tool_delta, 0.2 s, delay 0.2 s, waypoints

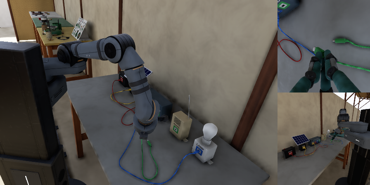R 64 619 712, 3 84 54, 83 28 -48, 8. Base. Camera 690, 3 48 88, 100 -7 0

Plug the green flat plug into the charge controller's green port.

R546473529483507528493 B500500501
